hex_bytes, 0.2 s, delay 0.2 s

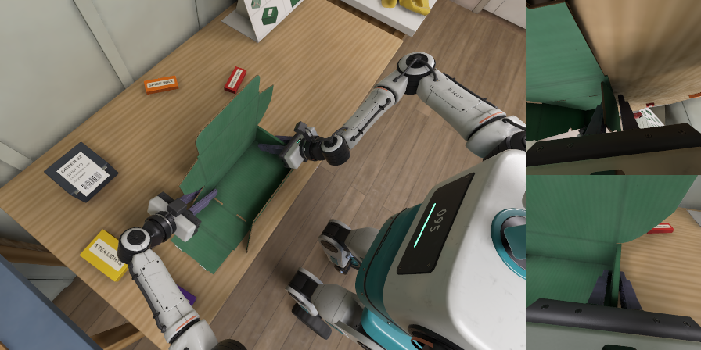R 72 723 418, -62 66 42, 57 2 82, 24. L -97 720 249, 49 54 69, -81 0 59, 24. Base. Camera 743, 8 92 39, 100 -9 0

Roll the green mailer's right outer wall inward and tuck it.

8348017E0800800800D007E97F47C4800800800CF3800800800
